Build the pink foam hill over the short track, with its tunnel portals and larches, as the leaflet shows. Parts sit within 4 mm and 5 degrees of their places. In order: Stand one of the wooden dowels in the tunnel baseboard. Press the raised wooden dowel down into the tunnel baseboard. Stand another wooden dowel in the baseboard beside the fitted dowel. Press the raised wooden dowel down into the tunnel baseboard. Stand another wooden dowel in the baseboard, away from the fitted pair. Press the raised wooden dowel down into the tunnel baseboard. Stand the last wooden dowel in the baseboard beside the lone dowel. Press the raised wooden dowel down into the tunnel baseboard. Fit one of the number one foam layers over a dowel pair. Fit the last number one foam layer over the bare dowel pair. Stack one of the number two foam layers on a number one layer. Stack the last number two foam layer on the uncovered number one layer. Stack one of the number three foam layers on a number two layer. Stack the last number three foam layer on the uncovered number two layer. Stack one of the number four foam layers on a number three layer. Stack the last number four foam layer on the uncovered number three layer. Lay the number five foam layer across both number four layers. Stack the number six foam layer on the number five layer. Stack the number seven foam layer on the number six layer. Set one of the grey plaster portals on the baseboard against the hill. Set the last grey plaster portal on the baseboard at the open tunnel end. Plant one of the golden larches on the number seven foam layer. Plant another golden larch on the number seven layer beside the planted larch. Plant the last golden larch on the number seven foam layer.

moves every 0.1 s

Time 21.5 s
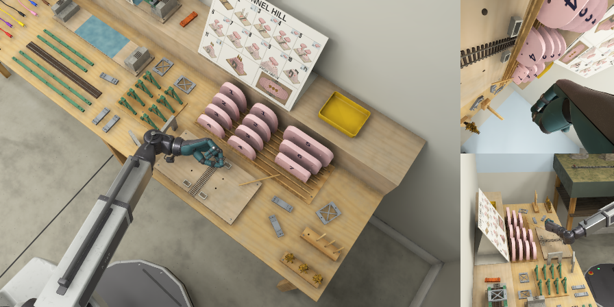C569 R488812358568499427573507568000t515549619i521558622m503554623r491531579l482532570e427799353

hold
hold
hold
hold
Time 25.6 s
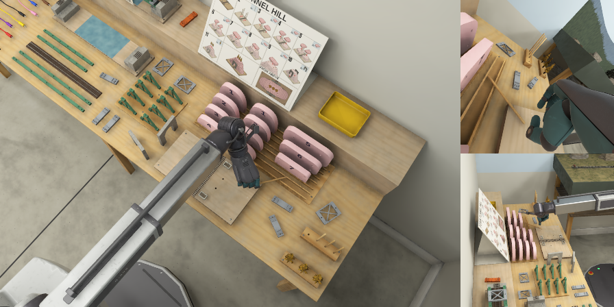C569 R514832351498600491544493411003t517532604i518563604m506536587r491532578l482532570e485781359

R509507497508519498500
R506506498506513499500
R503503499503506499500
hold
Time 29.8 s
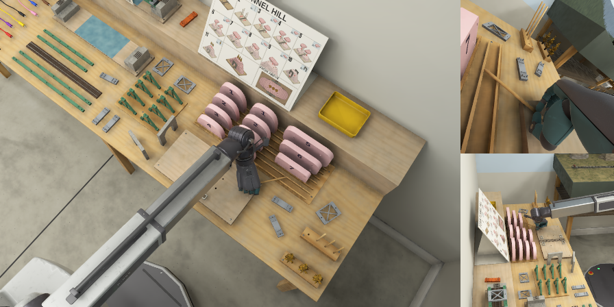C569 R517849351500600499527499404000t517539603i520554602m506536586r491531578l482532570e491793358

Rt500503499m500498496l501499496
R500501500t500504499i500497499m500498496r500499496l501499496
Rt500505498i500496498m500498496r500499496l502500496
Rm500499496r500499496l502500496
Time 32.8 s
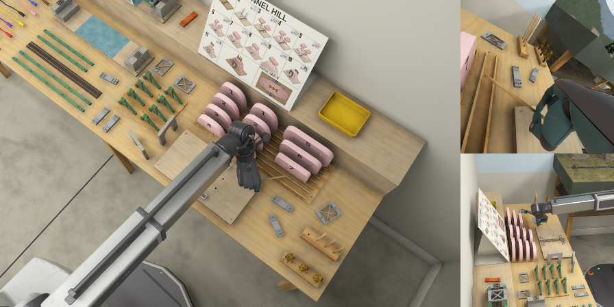C569 R517839351500600499528499404000t517539604i520554602m507532571r492528565l483531557e491785357

hold
Rt501506497i501495498m500500499r500500498l501500503
hold
hold
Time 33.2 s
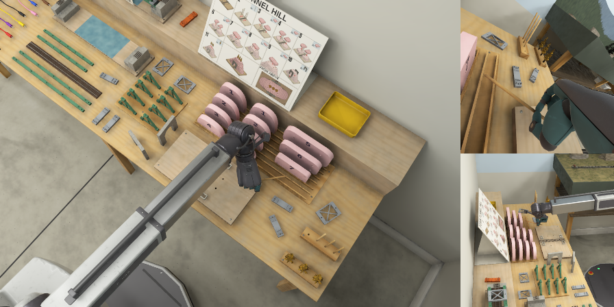C569 R517839351500600499528499404000t518539604i520553603m507532570r492528565l483530558e491785357

Rl501500503
hold
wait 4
R500487500
R500474500499498500500
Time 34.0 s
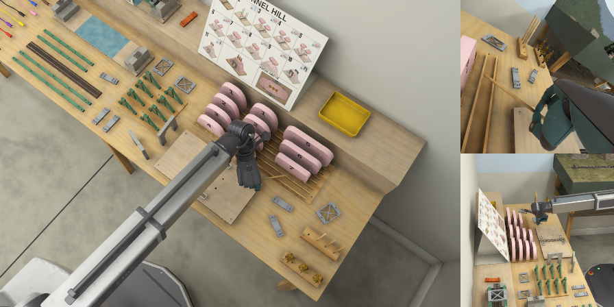C569 R517835351500600499528499404000t518539604i520553603m507532570r492528566l483530558e491783357

R497474500497491501500
R494480502494485501500
R493484503492482501500
R493486503492481502500
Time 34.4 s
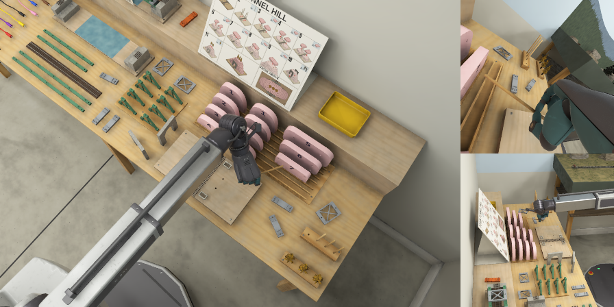C569 R514827351499599490549492413000t518539604i520553603m507532570r492528566l483530558e485776358

R493487502492481502500
R492488502491482502500
R493488502491482502500
R493488503491482502500
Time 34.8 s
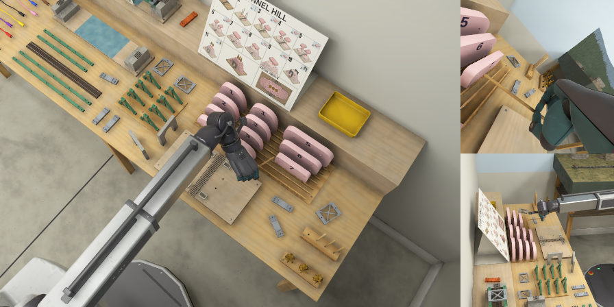C569 R511821352500597477571483431000t518539604i520553603m507532570r492528566l483530558e476774359

R492488503490483502500
R493488502489483501500
R493488502489483501500
R492488502488483502500
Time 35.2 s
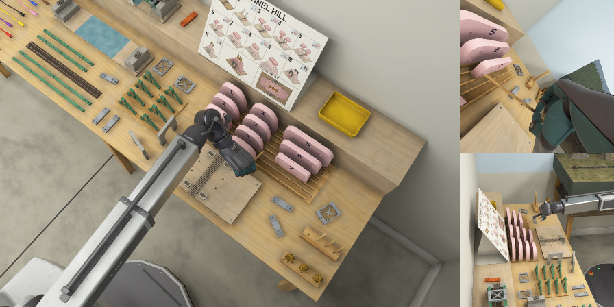C569 R508815352506592462586476455000t518539604i520553603m507532570r492528566l483530558e468772359

R492488503487484502500
R492488503487484501500
R493489502487485501500
R493489502487485501500
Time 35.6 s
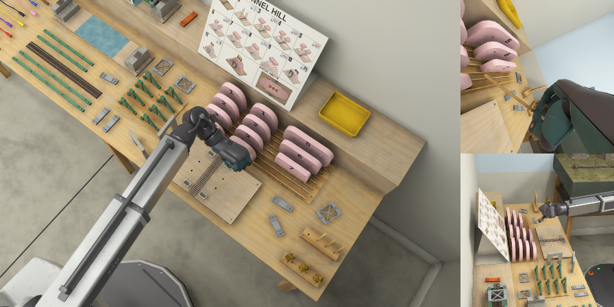C569 R504810353515583447594471481000t518539604i520553603m507532570r492528566l483530558e459772360

R492489502486485501500
R492489502486486501500
R492489502485487500500
R493489502485487500500
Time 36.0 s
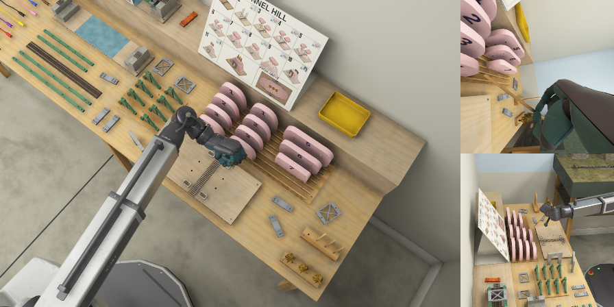C569 R501804354527570434595471508000t518539604i520553603m507532570r492528566l483530558e451772359

R492489502484487500500
R492489502484487500500
R493489502484488500500
R493490501483488499500
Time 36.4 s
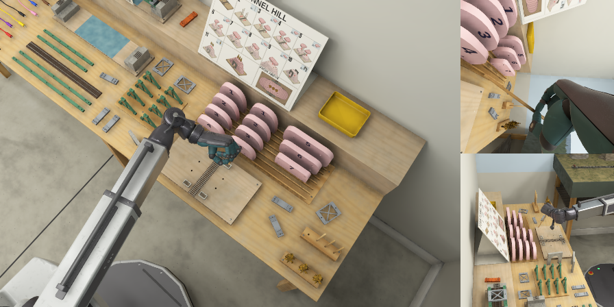C569 R498799354540553425591475532000t518539604i520553603m507532570r492528566l483530558e444773358

R492490501483488499500
R492490501483489499500
R493490501483490498500
R493490501483490498500
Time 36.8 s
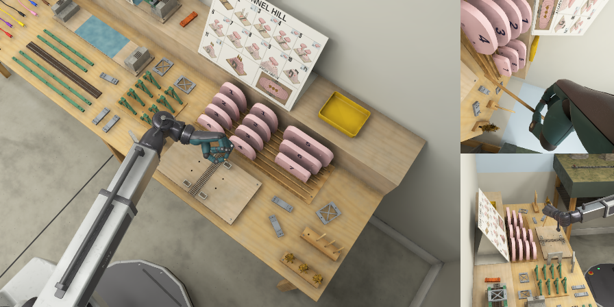C569 R494794355554532422584484552000t518539604i520553603m507532570r492528566l483530558e437775355

R493490501482491498500
R493492500482491497500
R493498500483491497500
R494506500484492497500
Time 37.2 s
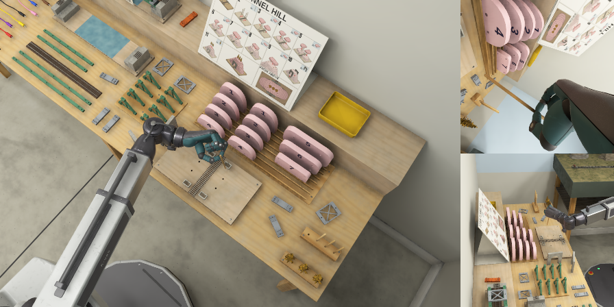C569 R491790355564512424577494564000t518539604i520553603m507532570r492528566l483530558e431778352

R496520500488495498500
R498531500492497499500
R500535500
R501534500499499500500
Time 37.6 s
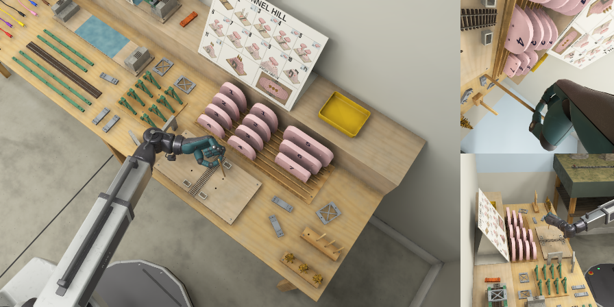C569 R490803355569500427573501568000t518539604i520553603m507532570r492528566l483530558e429791350

R501531500
R501526500
R501515500
hold
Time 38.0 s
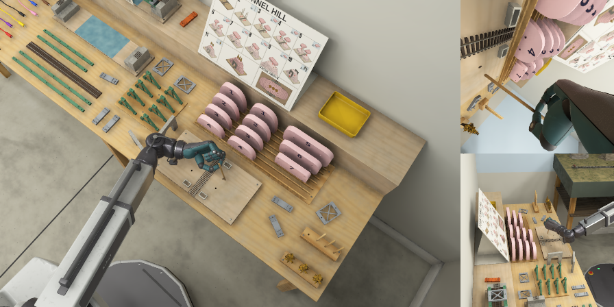C569 R490812355569500427573501569000t518539604i520553603m507532570r492528566l483530558e429800350

hold
hold
hold
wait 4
R503500499
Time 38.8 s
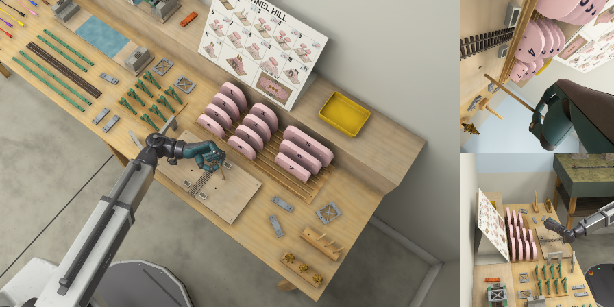C569 R490812355569500427573501569000t518539604i520553603m507532570r492528566l483530558e429800350

hold
hold
R501500500
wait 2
R501502501501500502500
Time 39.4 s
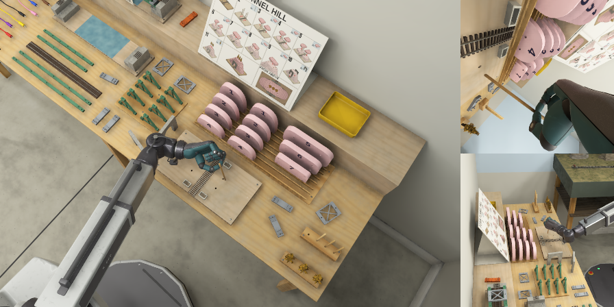C569 R490812355569500427573501569000t518539604i520553603m507532570r492528566l483530558e429799350

R500505502502500505500
R500505502503500506500
R501504502503500505500
R502503501
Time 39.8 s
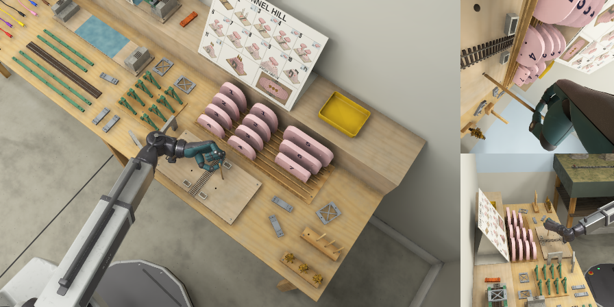C569 R490814356568508427572504569000t518539604i520553603m507532570r492528566l483530558e429798351

R503503500500500501500
hold
R503502500
hold
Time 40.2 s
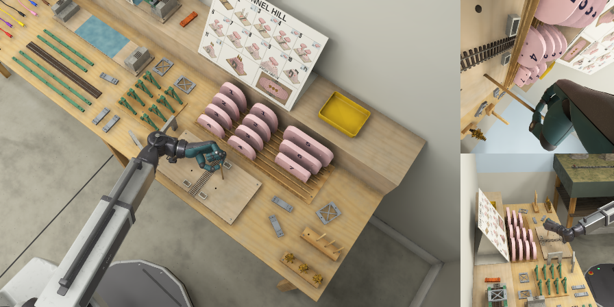C569 R491815356568508427572505569000t518539604i520553603m507532570r492528566l483530558e430798351

R502501499
R502501499501500501500
R502502499501500502500
R503501499501500503500
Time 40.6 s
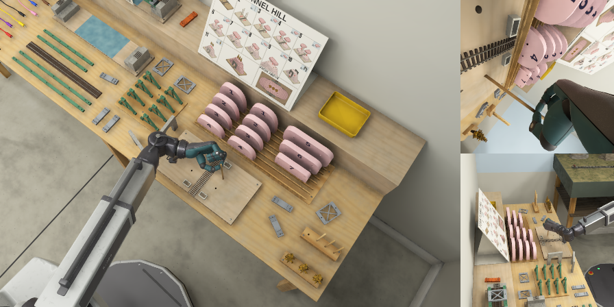C569 R491815356568510428572505569000t517539604i520553603m507532570r492528566l483530558e430798351

R504501498501500503500
R504501498501500502500
hold
hold
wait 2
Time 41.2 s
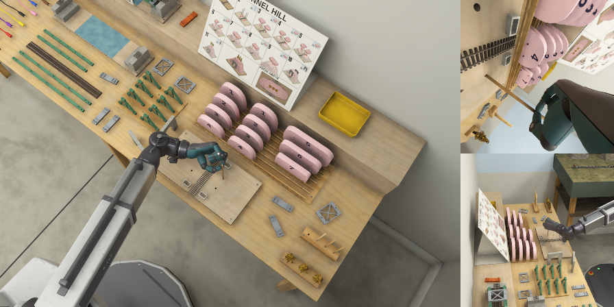C569 R492815355568512428572506569000t517539604i520553603m507532570r492528566l483530558e431797350

R501498500
R500496500
R499494501
R499494501
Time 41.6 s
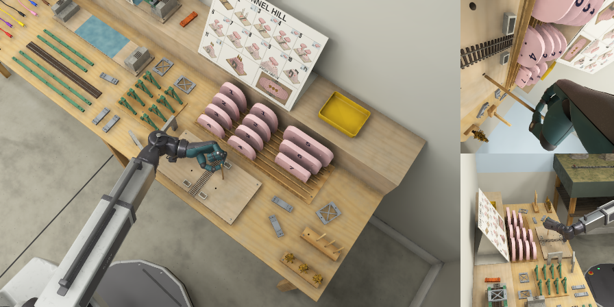C569 R491813356568512428572506569000t518539604i520553603m507532570r492528566l483530558e431795350

hold
hold
hold
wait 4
R500502500
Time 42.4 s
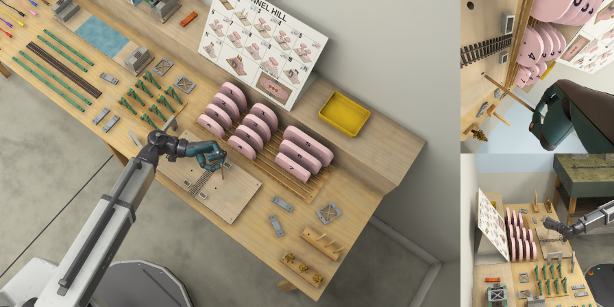C569 R491813356568512428572506569000t518539604i520553603m507532570r492528566l483530558e430795350

R499503500500500501500
R500503500
R502502500
R503502500
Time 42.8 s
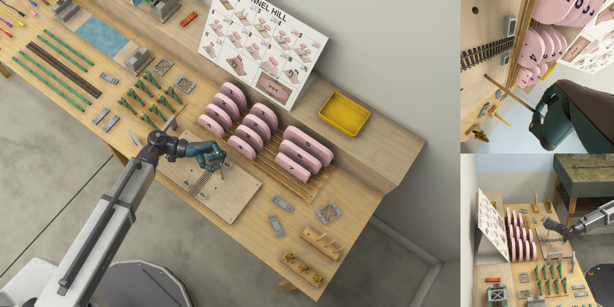C569 R491814356568513428572507569000t518539604i520553603m507532570r492528566l483530558e430795350

R503502499
hold
R502501499
R502502500501500501500
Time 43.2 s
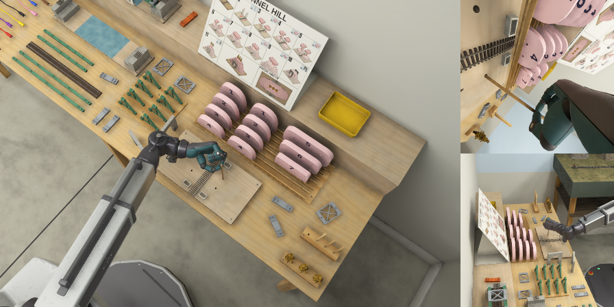C569 R491815356568513428572507569000t518539604i520553603m507532570r492528566l483530558e431796350

R502502500
R503501499501500502500
R503501498501500502500
R503501499501500501500
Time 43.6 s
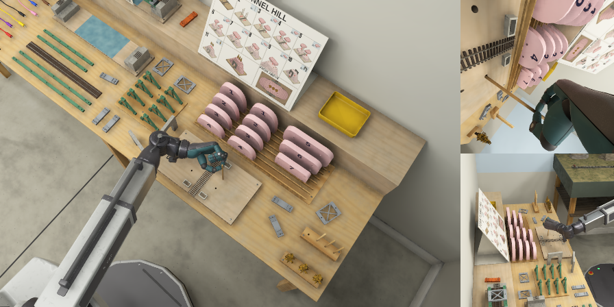C569 R492815355568515428572507569000t517539604i520553603m507532570r492528566l483530558e431795350

hold
hold
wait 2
R500499500
R499496500
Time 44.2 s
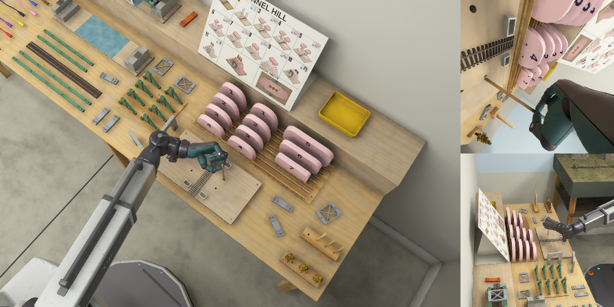C569 R492815355568516428572507569000t517539604i520553603m507532570r492528566l483530558e432794349

R499494500
R500494500
hold
R501499500
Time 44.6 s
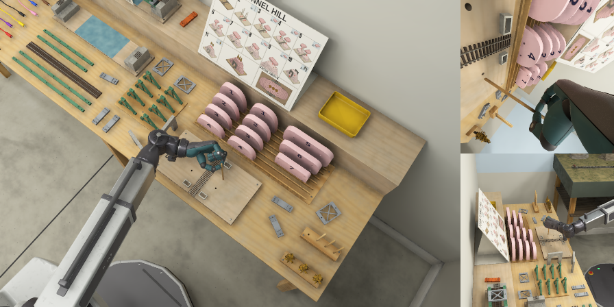C569 R491813356568516428572507569000t517539604i520553603m507532570r492528566l483530558e431793349

hold
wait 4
R500503502501500501500
R498505505
R499505504
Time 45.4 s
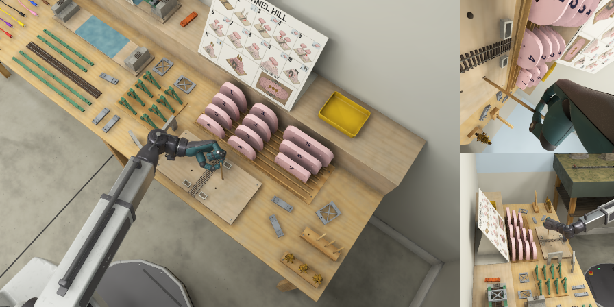C569 R491814357567517428572507569000t517539604i520553603m507532570r492528566l483530558e431793350

R502503501
R503502499
R503502499
hold
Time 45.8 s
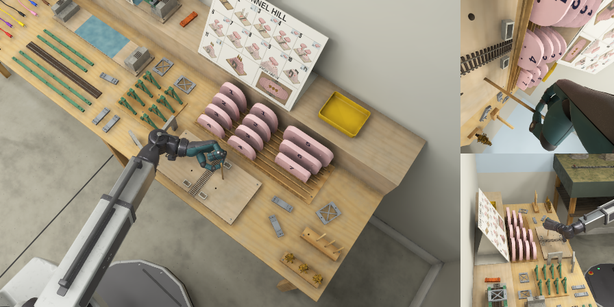C569 R491815357567517428572507569000t517539604i520553603m507532570r492528566l483530558e431794351

R502501499
R502502499501500501500
R502502498502500501500
R502501497502500502500
